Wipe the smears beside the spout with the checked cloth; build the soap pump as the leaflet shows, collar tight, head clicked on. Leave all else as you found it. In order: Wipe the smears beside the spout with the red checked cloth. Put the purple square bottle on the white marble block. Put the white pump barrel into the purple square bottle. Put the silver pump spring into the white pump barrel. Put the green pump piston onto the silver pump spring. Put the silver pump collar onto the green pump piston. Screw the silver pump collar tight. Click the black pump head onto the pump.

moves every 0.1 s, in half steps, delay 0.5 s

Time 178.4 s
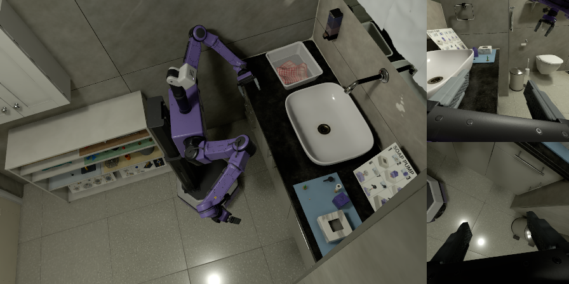C561 R471882346543590506573470439094e494823412 L508881534527507404406523475094e435818604

hold
R500496500 L500496500
R500484500e500484500 L500484500e500484500
R500468500e500468500 L500468500e500468500
R500450500e500452500 L500452500e500452500
R500438500e498442502 L498438500e496444499
R500436500e498440502 L500436500e494442499
R500442500e498444500 L500442500e498444498
R498448500e500448500 L500448500e500448500
R500448500e500448500 L500448500e500448500
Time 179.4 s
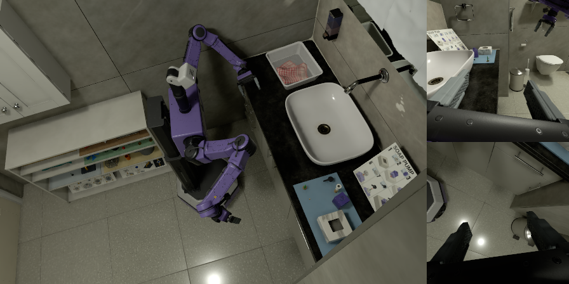C561 R471879346543590506573470439094e493821412 L508878534527507404406523475094e435816604

R500448500e500446500 L500446500e498448500
R500448500e500448500 L500448500e500448500
R500448500e500448500 L500448500e500448500
R500452500e502450498 L500452500e502450500
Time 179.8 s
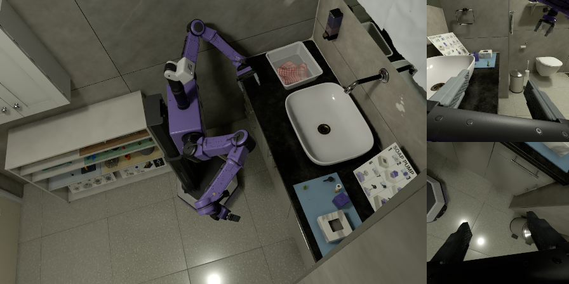C561 R471868346543590506573469439094e493809413 L508867534527507404406523475094e435804603

R500460500e504456497 L500460500e506454501
Re503470496 L500476500e506470501
hold
hold
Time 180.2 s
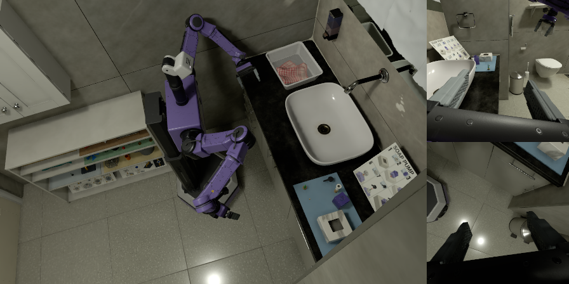C561 R471860346543590506573470439094e493802413 L508859534527507404406523475094e434798603

hold
hold
B500500497
R500498500 B500500490
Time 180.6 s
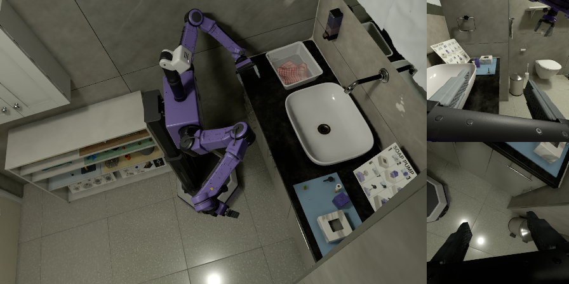C561 R471853346543590506573470439094e493795412 L508852534527507404406523475094e435790604

B500500480
B500500471
R497500496 B500500463
B500500456
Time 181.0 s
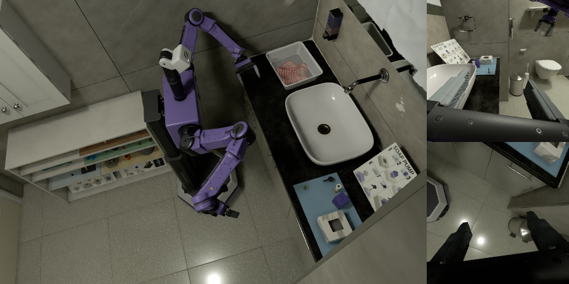C561 R471853346543590506573470439094e493794412 L508852534527507404406523475094e435790604

L500500498 B500500449
B500500442
R498500500 L500500498 B500500435
L500498498 B500500430
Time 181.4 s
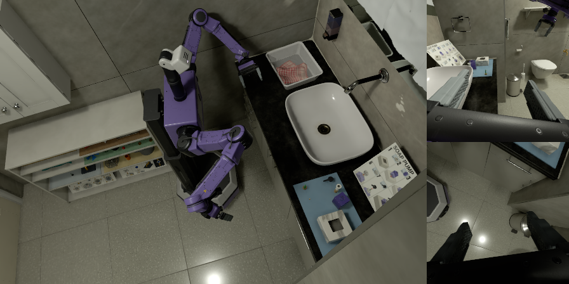C561 R462853342543590503569470434094e490794408 L511852527521507402404523481094e442790602

B500500426
R498500498 L500498498 B500500422
B500500419
B500500417
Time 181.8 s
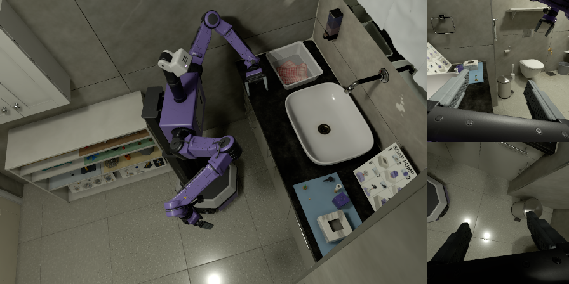C561 R439853335543590497557470424094e478794396 L517852510505507400403523497094e459790595

B500500416
B500500415
B500500416
B500500418
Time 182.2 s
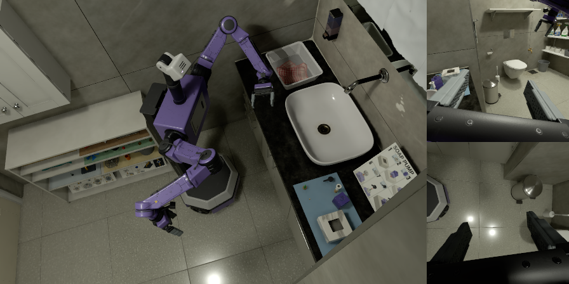C561 R400853331541590486536470412094e451794379 L521852480480507402405523521094e488790576

B500500421
B500500425
B500500429
B500500434
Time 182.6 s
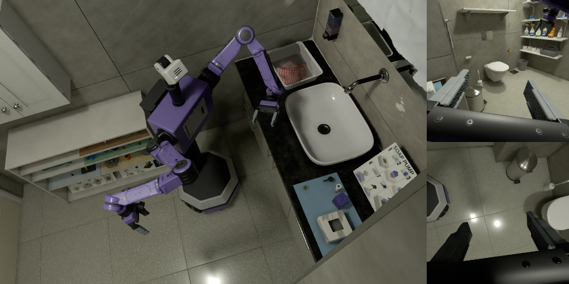C561 R368853335537590477516470406094e431794372 L518852455459507409412523541094e504790558

B500500440
L500500502 B500500447
R502498500 B500500454
B500500462
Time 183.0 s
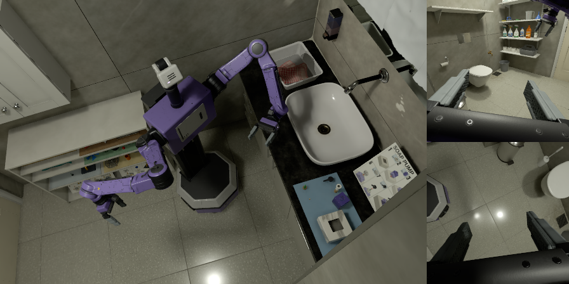C561 R335853348531590469494470405094e404794369 L508852429439507421424523561094e520790533

B500500470
R502500500 L502500502 B500500479
R502500500 B500500487
R504500499 L502500502 B501500497
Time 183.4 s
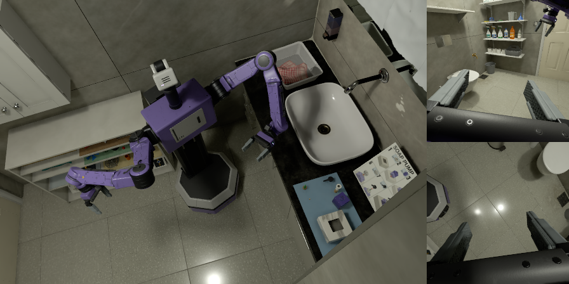C561 R313853362525590464478470407094e384794371 L498852412427507433435523573094e527790511

B505500507
B511500519
B518500531
R505500493 L506502497 B525501543
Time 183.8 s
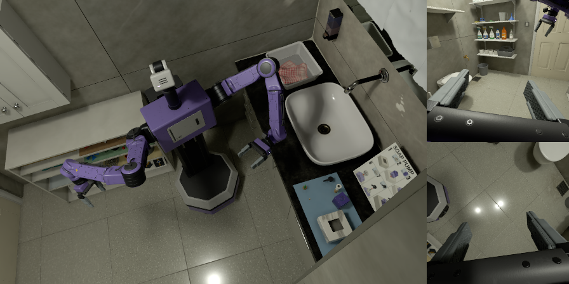C561 R304853370522590462470470410094e373794373 L492852405421507439442523578094e529790499

B532502553
B537502561
L504502501 B541502566
R504500499 B544503572
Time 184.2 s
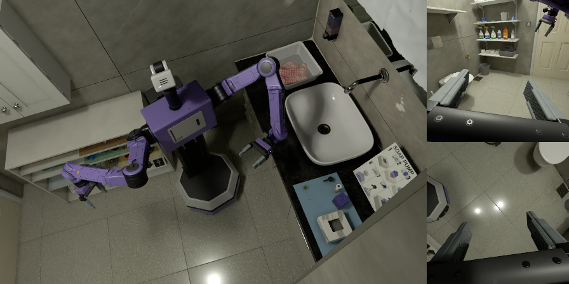C561 R311853362524590463474469408094e381794368 L497852406424507435438523575094e531790501

B547503577
B549504579
B549504579
R502498502 L502500502 B548504577
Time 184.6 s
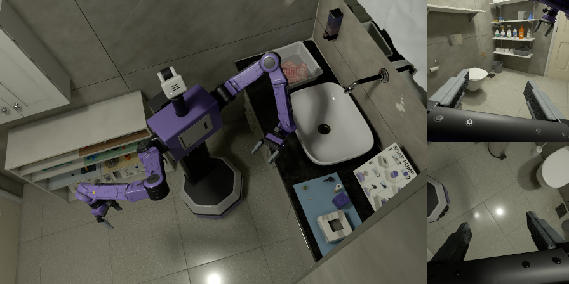C561 R337853338529590467488470405094e401794357 L515852410434507425428523565094e533789507

B545503572
B542503568
B538503563
B534502554
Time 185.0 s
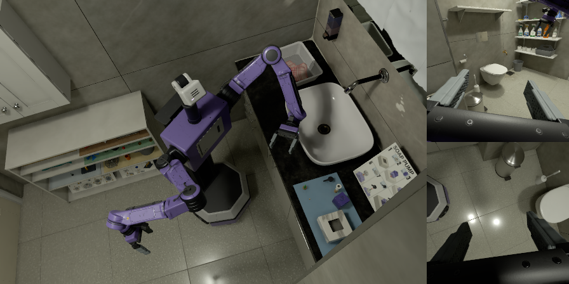C561 R384853309536590475511470405094e440794343 L540852420454507412415523547094e535790519

B528502543
R496500501 B521501533
L496498499 B514501523
R490498501 B507501511
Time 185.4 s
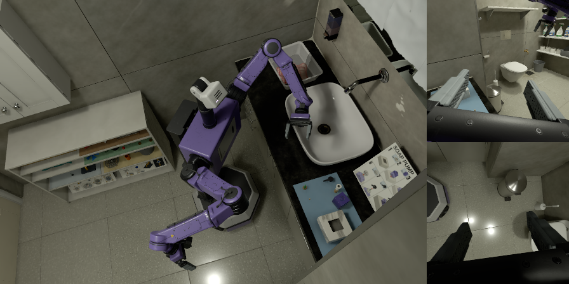C561 R433853294540590483531470410094e481794339 L561852435474507404407523527094e535789531

R490498499 L494498497
hold
hold
L502500500
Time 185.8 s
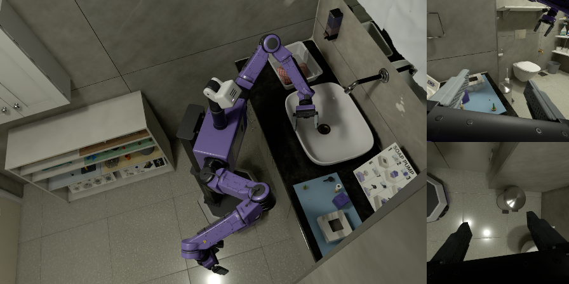C561 R462853289541590488541470414094e507794340 L572852446485507401404523516094e533789539

hold
hold
hold
hold
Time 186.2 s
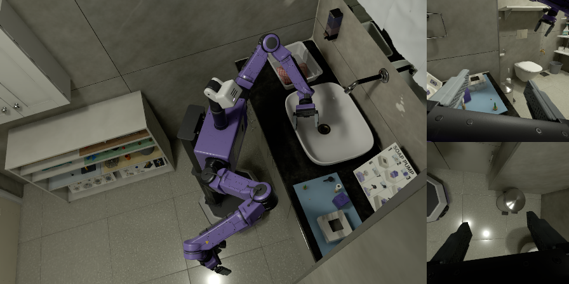C561 R463853289542590489542470415094e510794340 L572852446486507401404523515094e534790539

B500500500
L498500500499502496500
L494498501498506486500
L488494502494512473500e498514512
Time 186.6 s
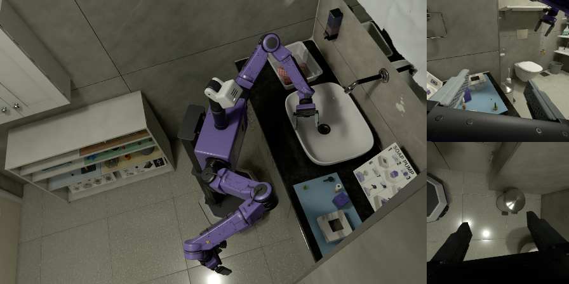C561 R463853289542590489542470415094e510794340 L572852446487507401404523515094e533790539

L482492502492518457500e497522521
L478492505490524441500e496530527
L477492511486530423500e494536529
L476496517481534408500e490542534
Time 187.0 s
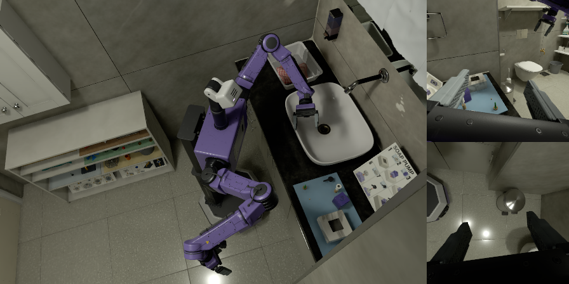C561 R463853289542590489542470415094e510794340 L572852446486507401404524515094e533790539

L479502525480538394500e487550538
L484508534478540382500e483556541
L496518545476542370500e480564543
L510528557475542360500e477570541
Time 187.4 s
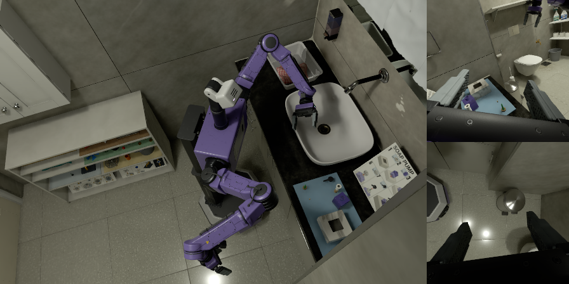C561 R463853289542590489542470415094e510794340 L569850447475507403420555525094e533794543

L527540569478544352500e471576542
L547548582481544347500e467578539
L566556598489546344500e464582535
L584562616499546343500e458582532
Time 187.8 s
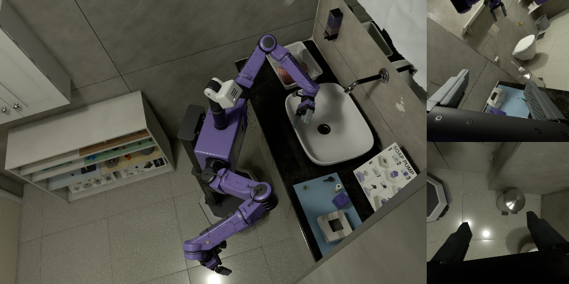C561 R463853289542590489542470415094e510794340 L566851451463515408469591527094e531801548

L599566636511544345500
L608568659524544351500e447588525
L609568683538542364500e444588518
L601568708552538378500e441582512
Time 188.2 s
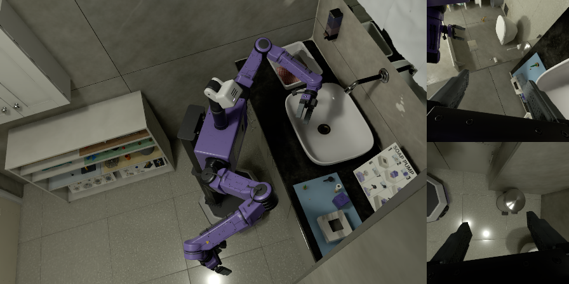C561 R463853289542590489542470415094e510794340 L571858463462537415556582511094e526813556

L586566731564534392500e436582507
L562564748573530411500
L534562756579528431500
L504562758582524451500
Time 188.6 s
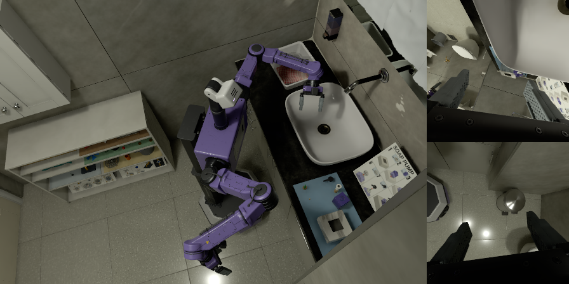C561 R463853289542590489542470415094e510794340 L588869487489565425599506490094e518828561

L475560750582520467500e440564488
L449556737576516484500e442558486
L428552716570514497500e445554483
L414546689561510506500e451542484
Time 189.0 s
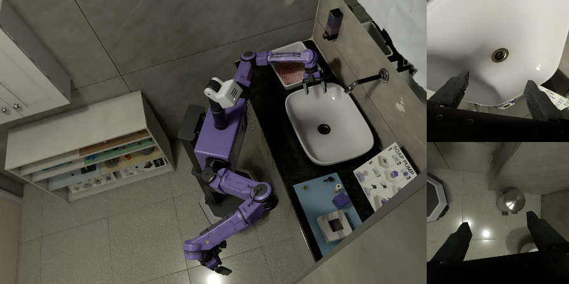C561 R463853289542590489542470415094e510794340 L602881531526586455579454459094e505845563

L409542662554508513500e457536484
L415534631545506516500e464528485
L425526601534506516500e474522487
L443518570524504513500e481516491
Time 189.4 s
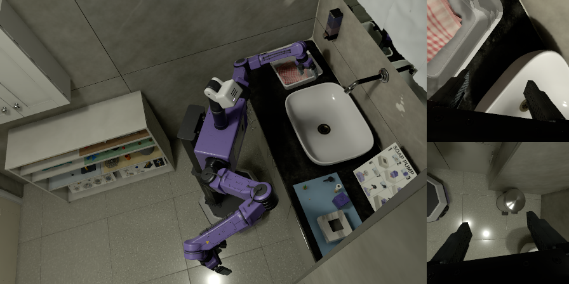C561 R463853289542590489542470415094e510794340 L596891572537593492566468432094e495856560

L463510543513502508500e489510495
L482506519507500505500
L495500507
hold
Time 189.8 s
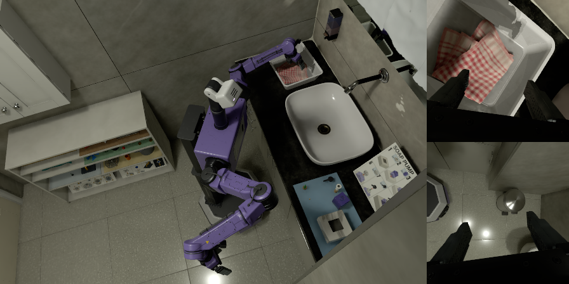C561 R463852289542590489542469415094e510794341 L583897595531594514564490424094e490860558

hold
hold
hold
L502500498
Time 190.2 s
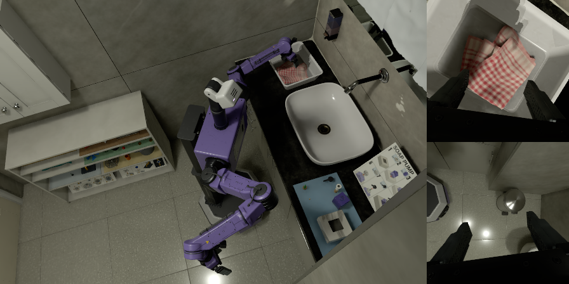C561 R463853289542590489542470415094e510794341 L577899602527594521564499423094e487863557

hold
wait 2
L507530509500500500494
L513562518500500500488e516508496
L520586526e523512493
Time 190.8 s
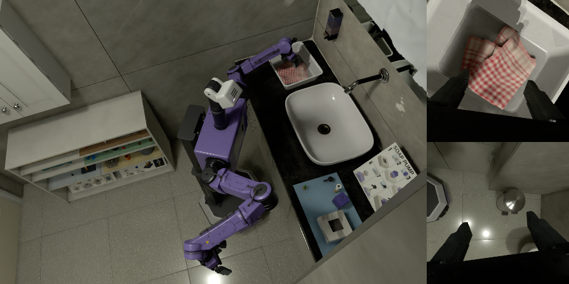C561 R463853289542590489542470415094e510794341 L577899602526594522564500423094e487862557

L522592527500500500494e527512492
L520592526e528504498
L515584522e523490505
L510570517502498498500
L506556511
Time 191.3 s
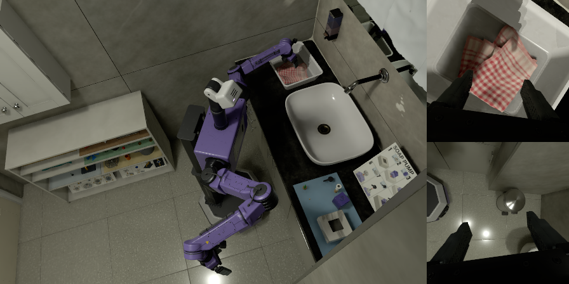C561 R463853289542590489542470415094e510794341 L578903603526594522564500423082e488863557

L505544505
L502536502e506496501
L500524500
hold
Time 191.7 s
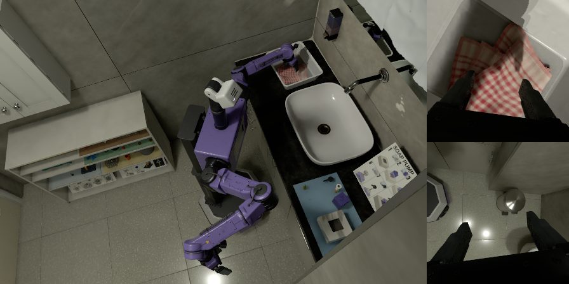C561 R463853289542590489542470415094e510794341 L581918608526594521564500423076e493863557

L498510500500500500490
hold
L498508502500500500497
hold
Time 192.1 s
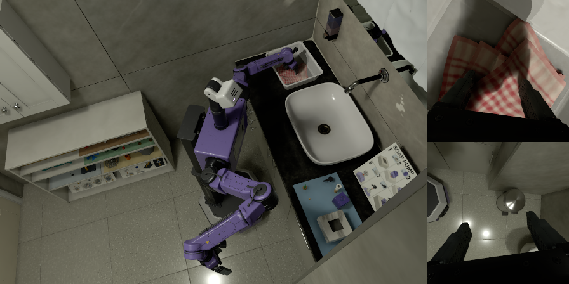C561 R463853289542590489542470415094e510794341 L583927609526594522564500423076e495863557

L498508502500500502490
hold
L500508500498500502490
L500508500498500500500
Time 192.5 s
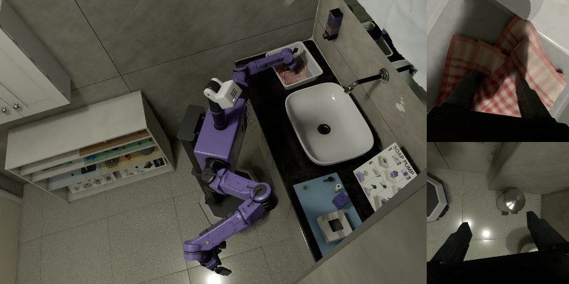C561 R463853289542590489542470415094e510794340 L582927609527594522564500423066e495862557

hold
hold
hold
L498508502500500500490
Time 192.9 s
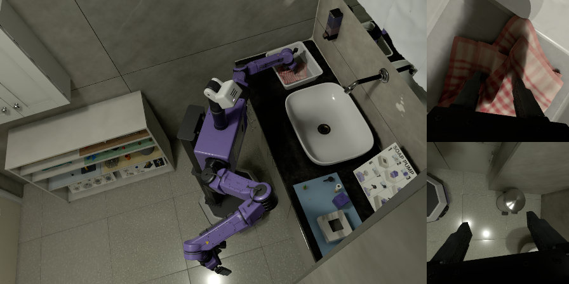C561 R463853289542590489542470415094e510794340 L582927609527594523564500423054e495862557

hold
L498508502500500500497
hold
L498508500500500502490
